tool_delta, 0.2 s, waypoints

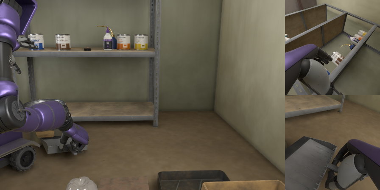R -428 720 1502, -38 90 21, 80 20 57, 3, tips 30 61 195, 31 102 196, 11 79 109, -18 75 98, -39 73 89. L -781 214 1846, 26 50 83, -47 82 -34, 168, tips 26 19 216, 37 -183 218, 7 -183 219, -22 -184 213, -49 -181 180. Camera 774, 0 24 97, 100 -1 0

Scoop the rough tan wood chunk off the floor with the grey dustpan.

R497483505499503507497t503520491i503482491m500500500r499500501l501500500 L500499500500501500500t500500500i500500500m500500500l500500500
